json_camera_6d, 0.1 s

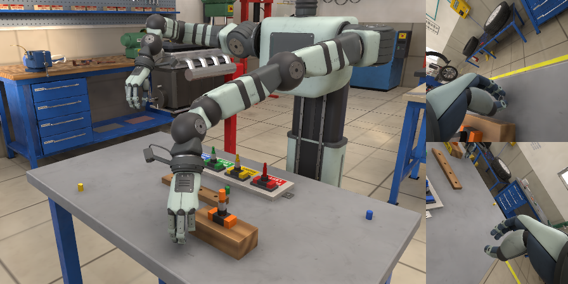R -229 -118 1095, 1 94 34, -46 30 -84, 22, tips 12 22 104, 20 56 105, 5 57 105, -8 34 55. L -63 174 657, 1 94 34, 3 -34 94, 7, tips 13 -29 104, 20 -48 105, 5 -50 105, -9 -34 52. Base. Camera 411, 0 -94 -34
{"right": {"position": [-0.229, -0.118, 1.095], "rotation": [0.890, 0.143, -0.433, -0.455, 0.305, -0.837], "gripper": 0.022, "thumb": [0.012, 0.022, 0.104], "index": [0.020, 0.056, 0.105], "middle": [0.005, 0.057, 0.105], "ring": [-0.008, 0.034, 0.055]}, "left": {"position": [-0.063, 0.174, 0.657], "rotation": [-1.000, -0.004, 0.031, 0.031, -0.343, 0.939], "gripper": 0.007, "thumb": [0.013, -0.029, 0.104], "index": [0.020, -0.048, 0.105], "middle": [0.005, -0.050, 0.105], "ring": [-0.009, -0.034, 0.052]}, "base": [0.000, 0.000, 0.000]}

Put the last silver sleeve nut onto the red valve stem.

{"right": {"position": [-0.229, -0.118, 1.095], "rotation": [0.890, 0.143, -0.433, -0.455, 0.304, -0.837], "gripper": 0.022, "thumb": [0.012, 0.022, 0.104], "index": [0.020, 0.056, 0.105], "middle": [0.005, 0.057, 0.105], "ring": [-0.008, 0.034, 0.055]}, "left": {"position": [-0.059, 0.147, 0.649], "rotation": [-0.999, -0.004, 0.032, 0.032, -0.342, 0.939], "gripper": 0.000, "thumb": [0.013, -0.035, 0.102], "index": [0.020, -0.045, 0.104], "middle": [0.005, -0.047, 0.104], "ring": [-0.009, -0.034, 0.051]}, "base": [0.000, 0.000, 0.000]}
